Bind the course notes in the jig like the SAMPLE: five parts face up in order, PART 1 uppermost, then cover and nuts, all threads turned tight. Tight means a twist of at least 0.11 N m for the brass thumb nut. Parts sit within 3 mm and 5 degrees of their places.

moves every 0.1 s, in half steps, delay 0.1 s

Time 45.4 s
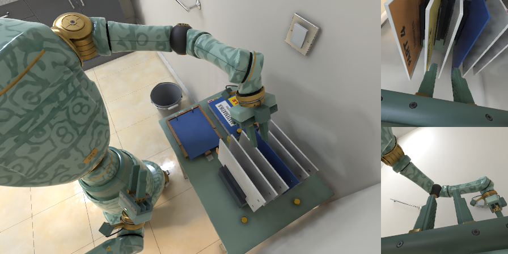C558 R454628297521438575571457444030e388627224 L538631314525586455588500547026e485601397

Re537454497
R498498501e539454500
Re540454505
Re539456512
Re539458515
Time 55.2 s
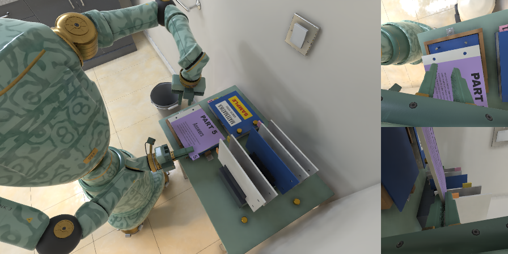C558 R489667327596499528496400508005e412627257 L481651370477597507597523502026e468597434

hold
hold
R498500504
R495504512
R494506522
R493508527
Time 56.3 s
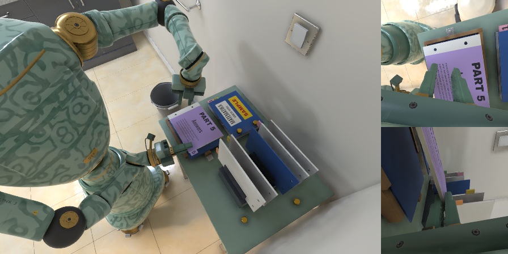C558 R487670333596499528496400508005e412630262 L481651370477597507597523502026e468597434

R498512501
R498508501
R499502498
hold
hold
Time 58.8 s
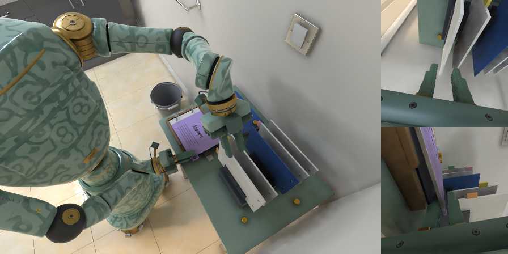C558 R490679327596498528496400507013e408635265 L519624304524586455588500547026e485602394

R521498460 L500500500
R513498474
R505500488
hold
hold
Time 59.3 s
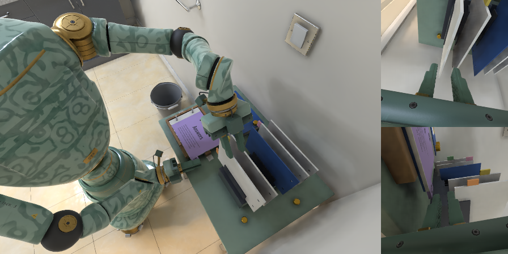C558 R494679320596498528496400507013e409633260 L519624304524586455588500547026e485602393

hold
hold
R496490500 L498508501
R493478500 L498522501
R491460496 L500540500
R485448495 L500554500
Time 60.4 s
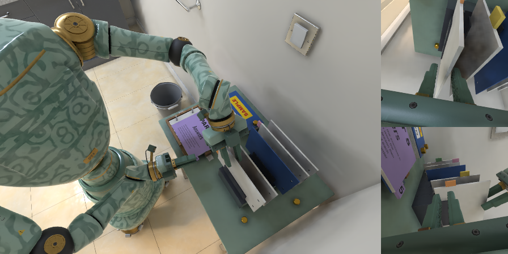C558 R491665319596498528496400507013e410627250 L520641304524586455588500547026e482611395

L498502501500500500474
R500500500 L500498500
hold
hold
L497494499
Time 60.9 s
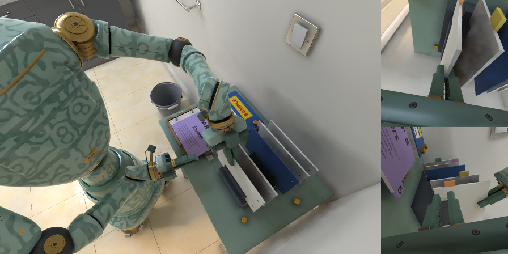C558 R491665319596498528496400507013e410627250 L520641304524586455588500547005e482612395

R495496499503498501500 L497476499
R491494496505494501517 L498450501
R483488491513488502500 L497418502
R474484487523482503500e495482464 L496396505
R468480484527478503500 L493386508
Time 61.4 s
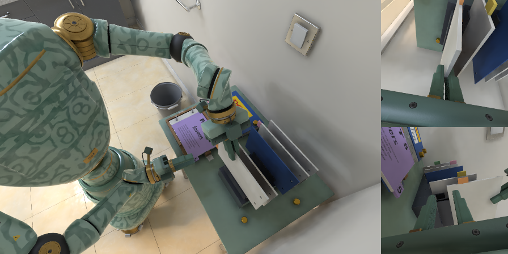C558 R488664317594497534497400500030e409625247 L519628304524586455588500547005e484607394

R464478482530476504500 L490386510497502499500
R463474480533474504500 L479400512495508499500
R461474481533474504500 L467420510491518496500
R461476481533474504500 L450448506485530495500
R460474479534474503500 L435472503480540493500
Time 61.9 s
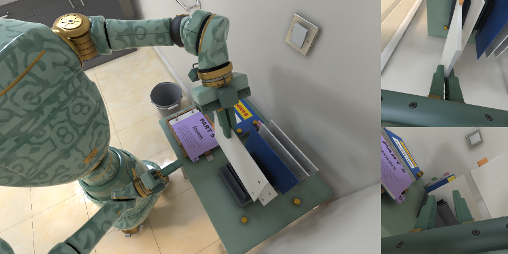C558 R478657312585488552505404471030e405620234 L513603307521583449593500538005e486593395

R462474478534474503500 L422490501476546491500
R460474479534472503500 L416500502476550491500
R460474479533472504500e488486479 L413502502476552491500e478554534
R462472478533474504500 L413502502474554492500
R462472478534474503500 L411502503474554492500
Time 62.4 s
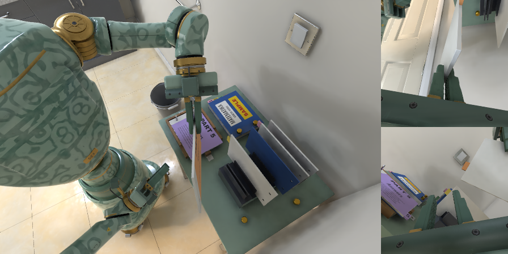C558 R468650306571473565519418446030e400617226 L492601307499569427600495494005e482602406

R461474476534474503500 L411502505473552490500
R461472476533474504500 L411502505475552489500
R460472475533474504500 L412504507476552491500
R460472475534474503500 L412502507474552492500e479550491
R462474474534474503500 L413502509474552492500e479552484
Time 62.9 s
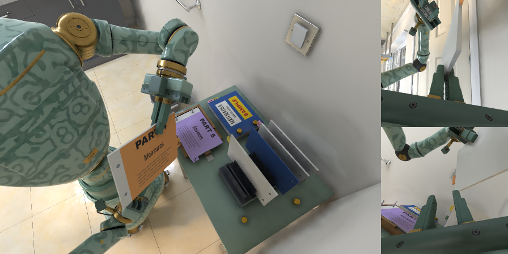C558 R457643299556455569537439430030e395617222 L468602309467552421585480451005e476614410

R464474477532476503500 L415502509474550492500
R466476478527478503500 L424504509477546492500
R474480483523482503500 L439502507483536494500
R481488488517488502500 L459500505488524495500
R490494494509494499500 L479500503495512499500
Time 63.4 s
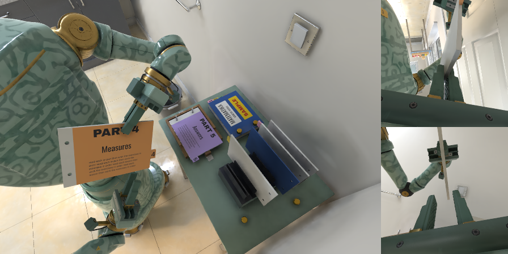C558 R449637294544439566554459426030e390620220 L449602311440541431558462428005e472625405

R496496498 L491500501498504501500
hold
hold
hold
R502494508
R505486513
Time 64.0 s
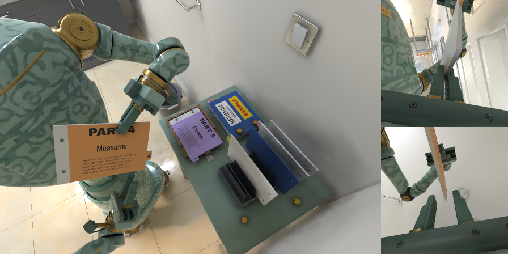C558 R448637293543437565555461426030e389620220 L447602311438540432555461426005e472626404

R513476523e519486505
R517470529
R516472528501498502500
R512478521
R506486510500500500500
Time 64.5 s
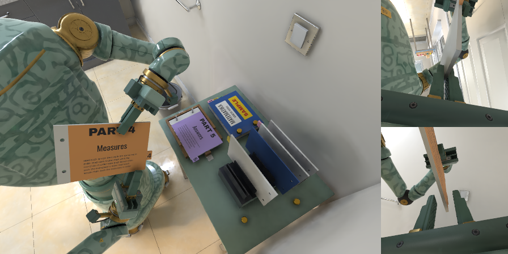C558 R452630299543437565555461426030e394618221 L447602311438540432555461426005e472626404

R502494503
hold
R498500501500500500470
hold
hold
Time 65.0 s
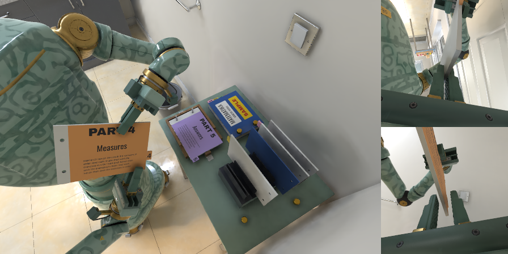C558 R452629300543437565555461426007e395617222 L447602311438540432555461426005e472626404

hold
hold
hold
L498500501500500500521
hold
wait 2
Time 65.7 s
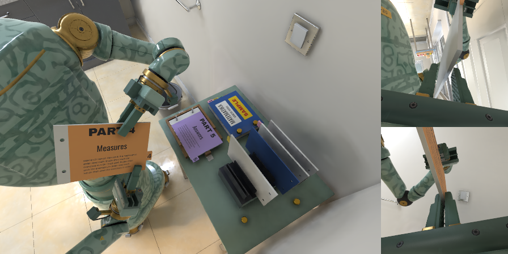C558 R452629300543437565555461426005e395617222 L447603311438540433555461426026e472626404

L504494507
L513490515
R501500502500502500500 L530484531
R505502504497502499500 L548476546503498501500
R510508510490508499500 L561480550511494498500
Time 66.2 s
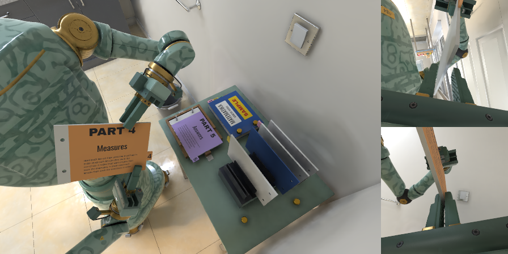C558 R452630300543437565555461426005e395617222 L452600316438540432555461426026e472624407

R519518517480516498500 L568498542520488498500
R528528525473524497500 L571518535531480498500
R539538531463530496500 L576534535540474498500
R543542535459534496500e525492516 L575546538546470496500
R546544536456536495500 L568552542549468497500
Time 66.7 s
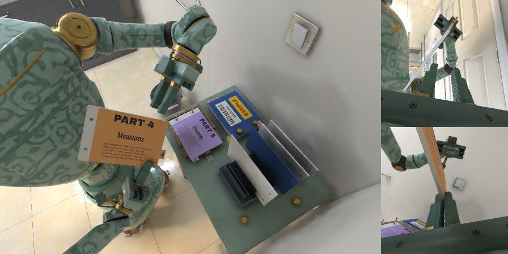C558 R460637306555452569538441429005e398616224 L472604327450559436568480429026e474610418

R546546536456536495500 L556556546549468497500
R545544534456536495500 L547558549548470495500
R545544534456536495500 L536562555548470495500
R547544533456536495500 L526566561548468495500
R546544531456538495500e523522544 L516570564549468497500
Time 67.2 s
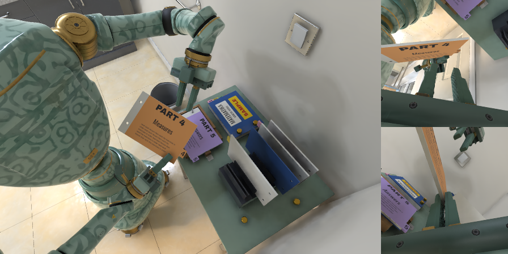C558 R473650316576477561513414452005e403618231 L485620341468585458586507449026e474601424

R543544531456538495500e524524553 L507574568549470497500
R545544530456536495500 L495578572549470497500
R545542530456536495500 L484580576549470497500
R540536525460534495500 L477576573546472496500
R534530522466530497500 L473566566539476496500
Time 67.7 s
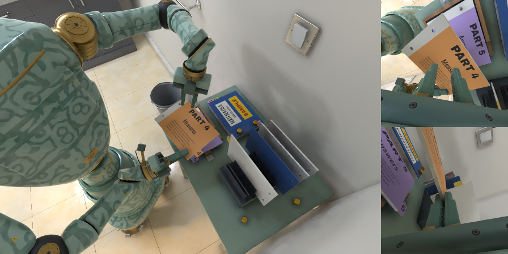C558 R485662324592494538498401490005e409625246 L485641360478597492596521483026e470598430

R525522516475522496500 L476550551529482497500
R513514511485514497500 L483530531518488499500
R505506504493508500500 L492514514509494499500
L496504505
R500498500
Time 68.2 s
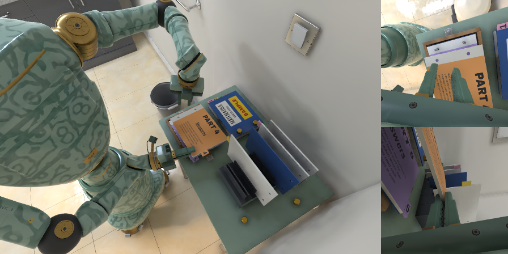C558 R490667327597498524496400508005e411630258 L480651370480598509598521499026e468598434

hold
hold
R498500504
R494504510
R488508519
R483510523502498499500
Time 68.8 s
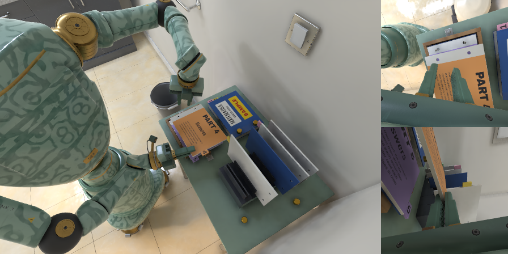C558 R490667328597498524496400508005e411631259 L480651370480598509598521499026e468598434

R484508521
R490504515
R495506507
R498508501
R499510498500500500500
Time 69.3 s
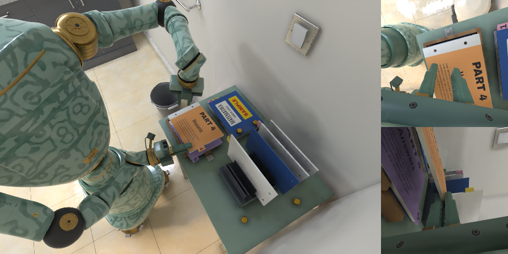C558 R487669333597498525496400508005e410633262 L480651370480598509598521499026e468598434

R498512501
R498508501
R500504500
hold
hold
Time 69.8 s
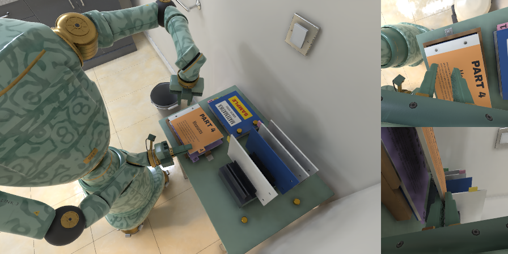C558 R487672333597498525496400508005e409634263 L480651370480598509598521499026e468598434

hold
R497504499 L512496493496496498500
R497510499 L528490484493492495500
R500518500 L551480473483486491500
R500524500 L575472462476480486500
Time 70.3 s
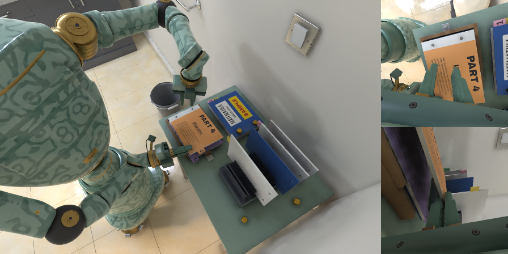C558 R487674333597498525496400508005e409635264 L485650367482598504598518502026e468598433

R500520500 L597466451471474482500e510510485
R500512500500500500510 L609460444467470480500e514518476
R500504500500500500508 L614456441465468479500
L617456442464468477500
L618456444466468478500
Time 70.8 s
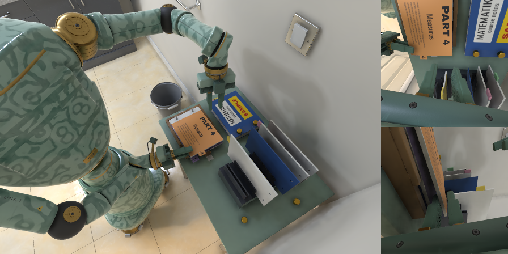C558 R487678333597498525496400508013e408637267 L512640353501596473597506524026e471601428

L618458444467468480500
R497500499 L614468446473474481500
L609484449479480484500
R499498498 L605502453487488489500
R504498495 L600516456492494493500
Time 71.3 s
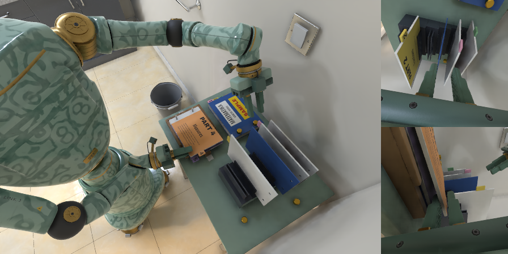C558 R487678333597498525496400508013e407637267 L543633339523586454589501545026e478606414

R511498482 L592524459
R516498468 L580526463
R521500456 L560520472501498497500
R522500455 L540512481
R515498470 L520504491
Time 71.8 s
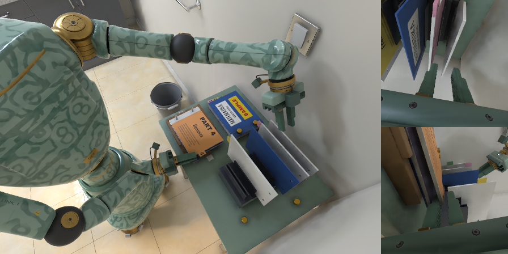C558 R491678325597498525496400508013e408635263 L564639330524584452589501546026e485603388

R505498485
R501498495
L500498500
hold
hold
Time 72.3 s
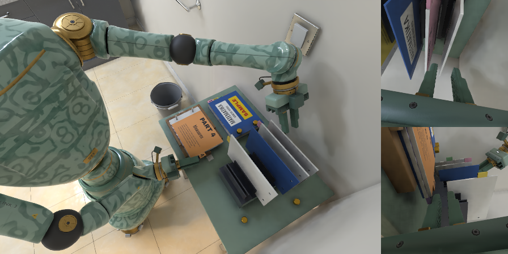C558 R493678322597498525496400508013e409634261 L566639329525584452588500547026e486602384

R496490500 L500508500
R493478500e507486484 L498522501
R489462497 L497540499
R486450496 L500554500
R486448496 L500556500
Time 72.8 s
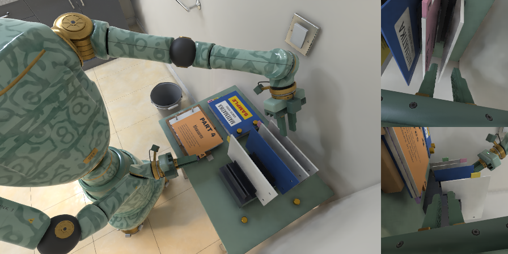C558 R491672321597498525496400508013e410631257 L565646329525584452588500547026e485604384

R489456497 L498552501
R493474500 L498536501
R496490500 L498520501
R498496501
L500500500500500500474
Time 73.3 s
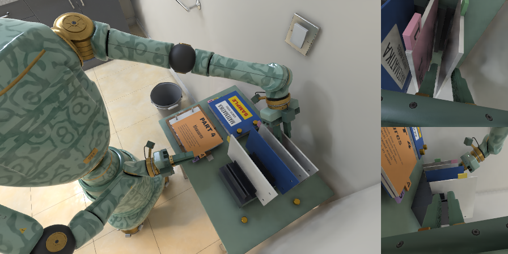C558 R489664321597498525496400508013e410628251 L565656329525584452588500547026e484608382

hold
R498500501
hold
L497494499
L497476499500500500500
L497450499
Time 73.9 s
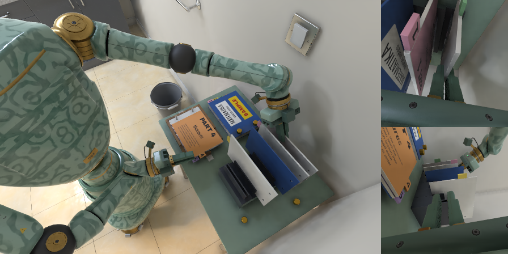C558 R489664321597498525496400508013e410628251 L566656329525584452588500547005e484608381

R497498499502498499500 L497418502
R494496497504496500518 L496394505
R487492494510492501500 L495382507
R480488489515488503500 L495382507
R474482483523482503500 L492380507
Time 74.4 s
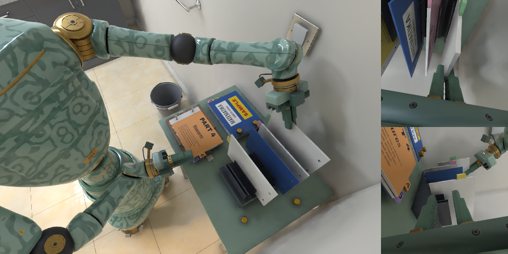C558 R488664320596497528496400504030e410627249 L565634330525584453588500547005e486600385

R467480480530476504500 L485380506497502499500
R465478479532474503500 L468398500495510499500e501466522
R465476479532472503500 L446422494491520496500e499490542
R463476480533472504500 L416452486485532495500
R462474478533474504500e483480463 L390476478480540493500
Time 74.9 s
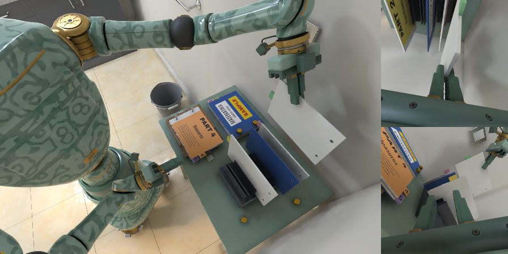C558 R479658315588491546501403477031e405622236 L558606330523582448591500540005e487591390

R462476478534474503500e484480468 L375492475477546492500
R464474477533472502500 L368498475475550493500
R464476477532472503500 L366500471475550493500
R463476475533474504500 L366498471476550491500
R463474475534474503500 L363498475476552491500
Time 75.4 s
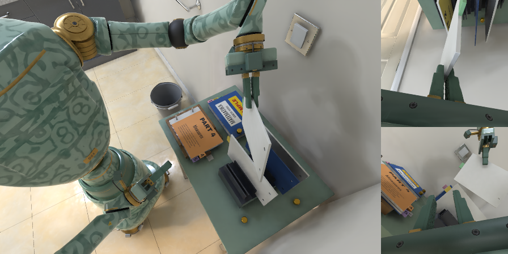C558 R469652309575477562514414451031e400618227 L526603324503568427600496501005e481604408

R463474475534474503500 L362500478475552493500
R463474475533474504500 L363500475475550493500e476550507
R462474474533472504500 L364498477475550493500
R462474474534472503500 L362498478476550491500
R462474474534474503500 L363500479476550491500
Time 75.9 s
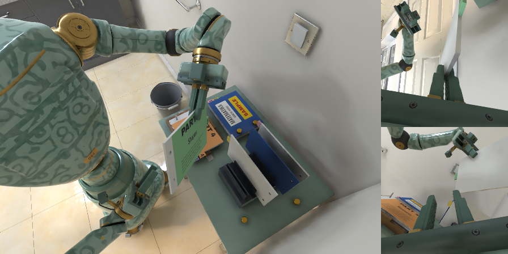C558 R459645302560460569532433433031e395617222 L490603317472552419589484458005e475616412

R463474473532474503500 L364500481475550493500
R463474473532474503500 L370498483475548493500e485548462
R470478476527478503500 L388498486480540493500e488542459
R476484482522484501500 L411498489484532496500
R485490490514490501500 L443498494490522499500
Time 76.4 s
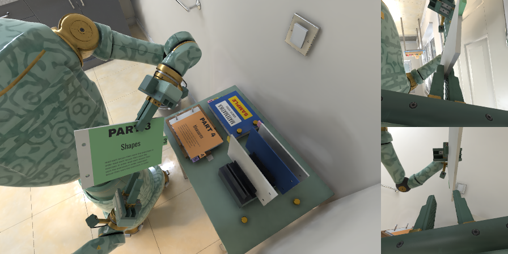C558 R450638295546442567551455426031e390619220 L456603313443540428563465431005e471627405

R493494495507494500500 L471498498493512500500
R497496499503498501500 L490500499
hold
hold
L498498501
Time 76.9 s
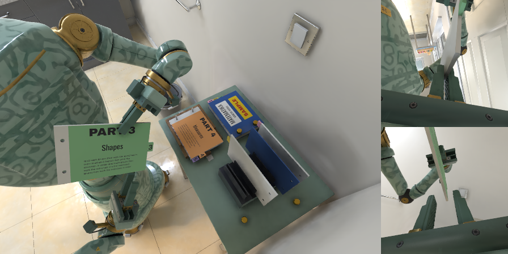C558 R448637293543437565555461426031e389620220 L448603312436537433555461426005e470630402

hold
R503494505
R507486512
R515476522e519486505
R519470528e526484508
R516472528
R512478521
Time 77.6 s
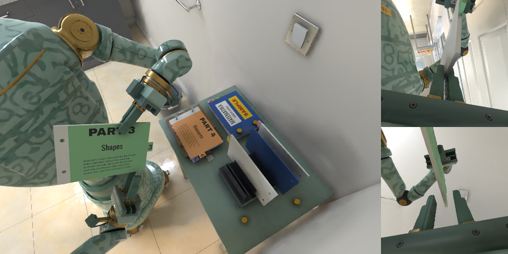C558 R451633297543437565555461426031e393618221 L448603312436537432555461426005e470630402

R506488510
R502494503
hold
hold
R498500501500500500470
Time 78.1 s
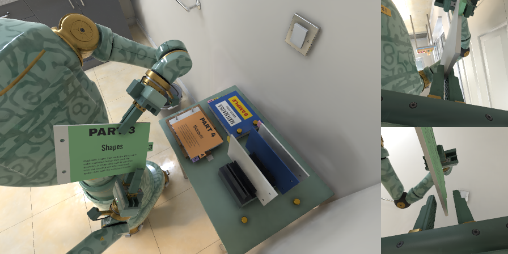C558 R452629300543437565555461426031e395617222 L448603312436537432555461426005e470630402

hold
hold
L498498501501500502500
hold
hold
L498500501500500500521
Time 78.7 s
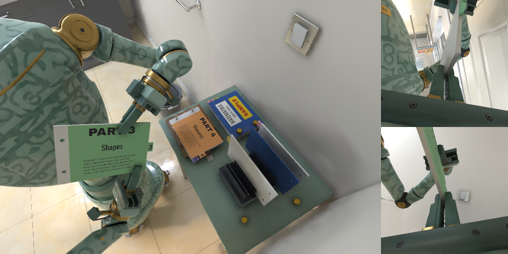C558 R452630300543437565555461426005e395617222 L448603312436537433555461426005e470630402

hold
hold
L500498500
L506496506
L513490515
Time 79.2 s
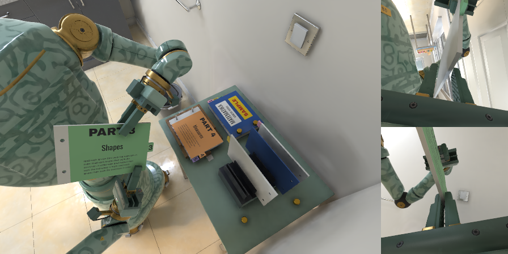C558 R452630300543437565555461426005e395617222 L448602312436537433555461426026e470630402

R501500502499500498500 L529484530
R502502503497502499500 L548478546504498500500
R510508510490508499500 L564484551512492500500
R519518517480516498500 L569500543521486500500
R528528525473522497500 L571518535531482498500
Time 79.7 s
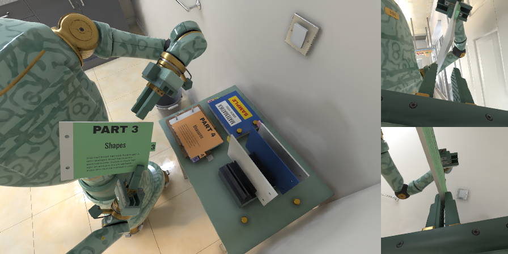C558 R454631301545440567551456426005e395617222 L460599322439541432558465426026e472622411

R539536531466530497500 L574534531542476497500
R543542535459534496500 L573544534546470496500
R543544535456536495500e524496518 L565550541548468495500
R543546535456536495500 L556554546550468494500
R545546534456536495500 L548558551550470494500
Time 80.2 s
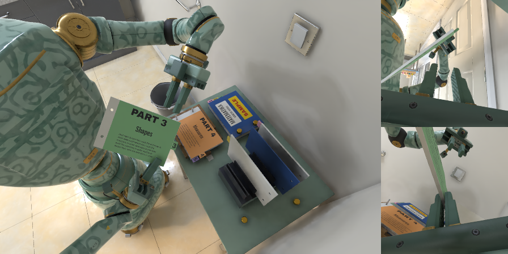C558 R465642310563463568527429435005e400616226 L479610332456568442575492435026e474609420

R547544533456536495500 L536562555548470495500
R544544532456536495500 L527566558549470497500
R544544532458536494500 L515568563551470496500
R545542530458536494500e523524552 L506572566550470494500
R545542530456536495500 L495574572550468494500
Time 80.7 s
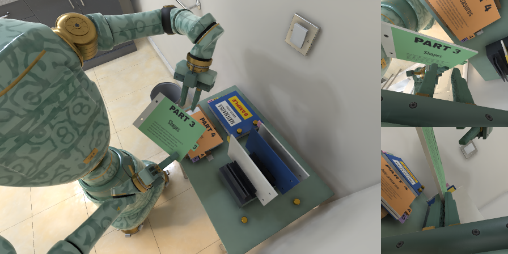C558 R478655319583485554506406465005e405621235 L487628348472591469591515461026e473601426

R543542531456536495500 L484578576549468497500
R540538525460534495500 L477574573546472496500
R534532522466530497500 L473568566540476498500
R525522516475524496500 L476552551531482498500
R515514510485516497500 L482532533520490498500
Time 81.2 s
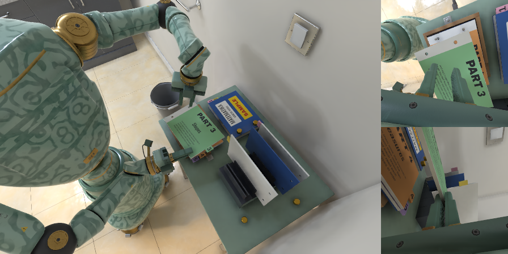C558 R489665326595497530496400502005e410628252 L482648366479598503597521494026e469599432

R507506505493508500500 L489516518511494498500
R503500501497502499500
R500498500
L499498498
hold
hold
